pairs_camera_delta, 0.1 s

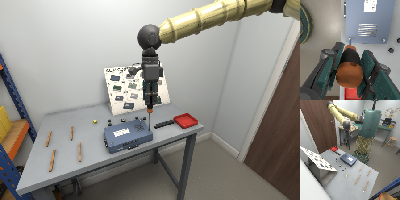R 0 -8 580, 0 90 44, -20 -44 88, 31. Base. Camera 472, 1 -90 -44

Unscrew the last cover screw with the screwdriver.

position x=+0 y=+0 z=-2 rotation rx=-0.3 ry=+23.8 rz=+11.7 grip=-9 | base forward=+0 left=+0 turn_left=+0.0
